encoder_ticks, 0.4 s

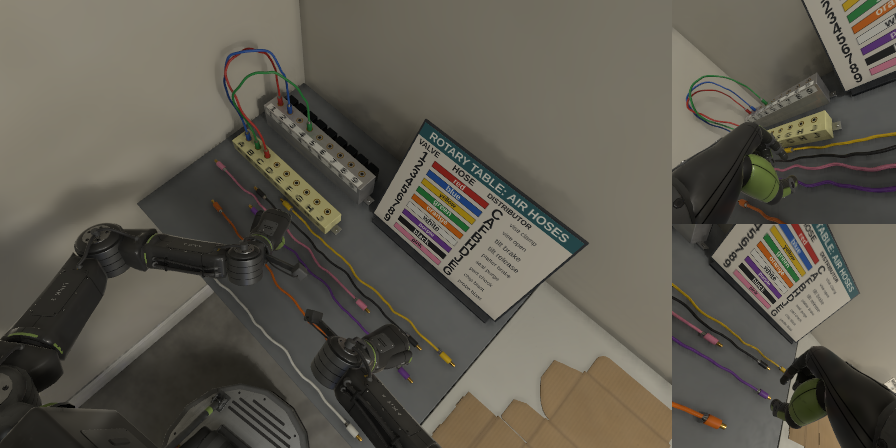R joints 106 42 -113 119 58 -89 93, 467 -214 138, -8 -23 -97, 95 -31 -1, 13, tips 15 27 124, 15 67 125, 7 44 74, -10 40 66, -22 40 60. L joints 64 29 -72 101 19 -94 79, 572 132 100, 19 11 -98, -93 -30 -21, 14, tips 15 -27 124, 15 -67 125, 6 -44 74, -10 -41 66, -22 -39 59. Torso joints 456. Base. Camera 308 -190 1034, 35 23 -91, 57 -82 1
3250,2523,765,3404,2712,1031,3108,13,15,27,124,15,67,125,7,44,74,-10,40,66,-22,40,60,2773,2378,1230,3203,2262,984,2942,14,15,-27,124,15,-67,125,6,-44,74,-10,-41,66,-22,-39,59,456,0,0,2048

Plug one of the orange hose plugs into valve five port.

3227,2414,738,3377,2725,939,3119,13,15,27,124,15,68,125,7,44,74,-10,40,65,-21,40,59,2809,2471,1193,3237,2289,1006,2773,13,15,-27,124,15,-67,125,6,-44,75,-10,-41,66,-21,-39,59,456,0,0,2048
